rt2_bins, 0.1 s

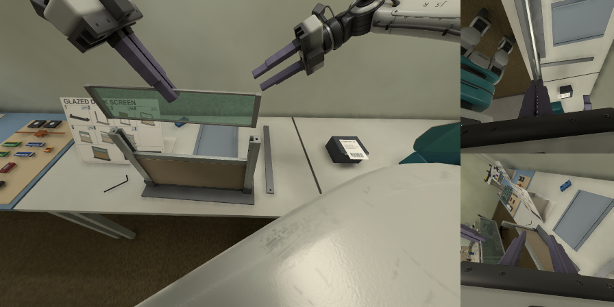R 506 -335 372, 38 73 -57, 5 -63 -78, 50. L 466 -69 416, -27 -42 -87, 84 -55 0, 3. Base. Head -28 50. Camera 138 -36 583, 57 -30 -77, -47 -88 0

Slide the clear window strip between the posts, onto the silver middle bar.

0 128 128 128 128 128 128 156 128 129 126 128 128 128 255 128 128 128 128 128
